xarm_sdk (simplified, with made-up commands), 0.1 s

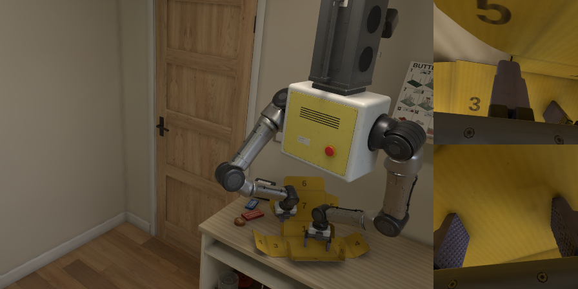R 190 77 15, 0 0 -100, 58 -81 0, 89. L 125 245 100, 24 31 -92, 79 -61 0, 0. Base. Camera -1137 -660 1076, 62 69 -38, 76 -65 6
right.set_servo_cartesian([190.3, 76.5, 14.8, 180.0, -0.1, 35.5])
right.set_gripper_position(808)
left.set_servo_cartesian([125.1, 244.5, 99.6, -179.9, -22.9, 52.5])
left.set_gripper_position(0)
base.move(0.0, 0.0, 0.0)

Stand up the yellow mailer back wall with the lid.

right.set_servo_cartesian([188.4, 74.2, 4.0, 180.0, -0.1, 34.4])
right.set_gripper_position(809)
left.set_servo_cartesian([108.5, 225.7, 94.5, -179.6, -23.8, 52.4])
left.set_gripper_position(5)
base.move(-0.1, 0.1, 0.0)
